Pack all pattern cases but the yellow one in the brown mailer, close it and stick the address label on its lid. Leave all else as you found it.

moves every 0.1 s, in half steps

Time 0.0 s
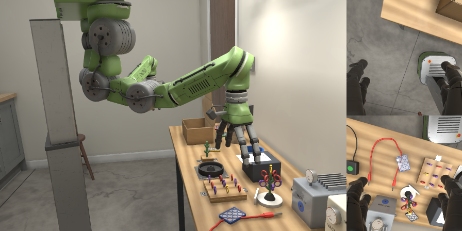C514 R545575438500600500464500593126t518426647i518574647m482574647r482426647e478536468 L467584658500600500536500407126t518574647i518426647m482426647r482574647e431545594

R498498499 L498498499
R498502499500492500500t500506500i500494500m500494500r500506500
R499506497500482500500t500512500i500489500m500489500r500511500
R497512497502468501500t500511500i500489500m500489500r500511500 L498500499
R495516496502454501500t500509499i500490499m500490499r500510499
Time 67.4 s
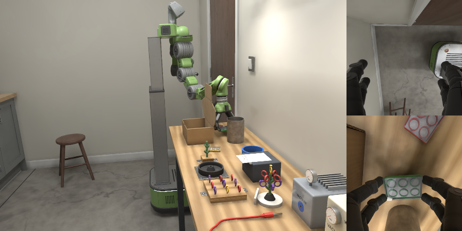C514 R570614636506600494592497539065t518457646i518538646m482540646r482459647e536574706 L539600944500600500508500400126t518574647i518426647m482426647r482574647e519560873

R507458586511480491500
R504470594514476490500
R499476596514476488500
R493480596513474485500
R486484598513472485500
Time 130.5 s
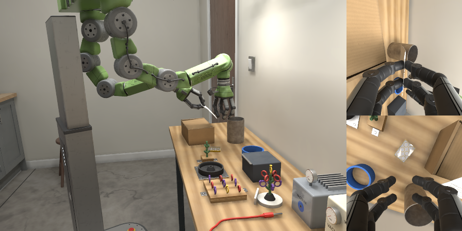C514 R560584587500600499450501587028t519478647i518522646m482522646r482478646e491533550 L535574610579561505561421505000t519506645i518494646m482493646r482504646e412548618

B506521539
B505514527
B503508515
hold
hold
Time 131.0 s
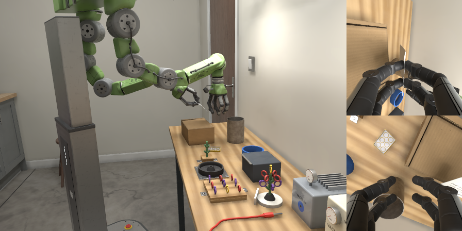C514 R557584603500600499444501583028t519478647i518522646m482522646r482478646e490533565 L530574624578561511561421509000t519506645i518494646m482493646r482504646e406548625

hold
hold
hold
hold
L484504503
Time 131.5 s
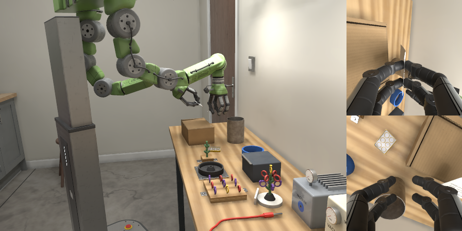C514 R557584602500600500444500583028t519478647i518522646m482522646r482478646e491533565 L530574624578561511561421509000t519506645i518494646m482493646r482504646e406548625

R497498503 L473510500
R497498516499506502500 L473516498
R496500534499512504500 L484520499
R494502559498528508500 L492514500
R494504578497544510500
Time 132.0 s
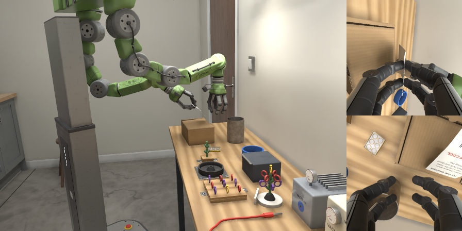C514 R557585612496600498458500591028t519478647i518522646m482522646r482478646e494531570 L526578624578561511561421509000t519506645i518494646m482493646r482504646e401549625

R491506581496548511500
R485508575496542511500
R484506558498528506500
R486504539499516502500
R490502518
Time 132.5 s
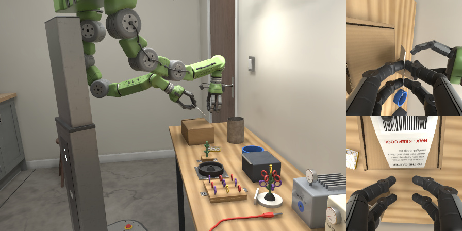C514 R554587628488599497485501599028t519478647i518522646m482522646r482478646e500526581 L526578624578561511561421509000t519506645i518494646m482493646r482504646e401549625

hold
hold
hold
hold
hold
hold
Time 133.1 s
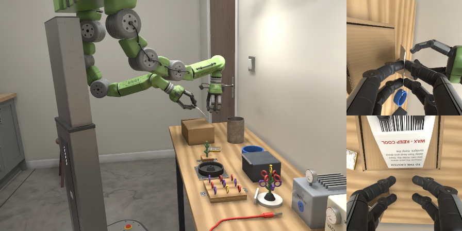C514 R554587628488599498485500599028t519478647i518522646m482522646r482478646e500526581 L526578624578562511561421509000t519506645i518494646m482493646r482504646e401549625

R499496497 L499498497
hold
hold
hold
L497514495500498500500t500490495i500512494r500485493
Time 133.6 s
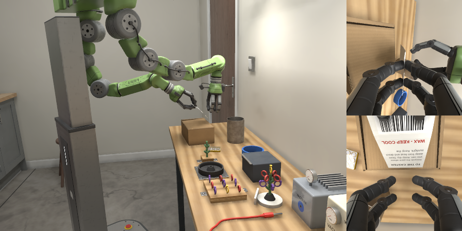C514 R554587628488599498485500599028t519478647i518522646m482522646r482478646e500526581 L526578624578561511561421509000t519506645i518494646m482493646r482504646e401549625

L497528491
L491536489
R494500498 L486540491
R483502495 L481540494
R468508490 L477538495
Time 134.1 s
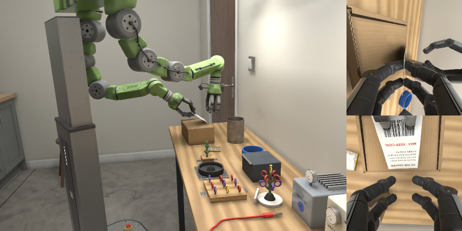C514 R552587627488599498485500599028t519478647i518522646m482522646r482478646e499527581 L523589621578562512561421510000t519506645i518494646m482493646r482504646e399550625

R448514486 L475540494
R435520482501502503500 L478540495
R438532483 L484536497
R452540487 L490528499
R468538494 L494516500
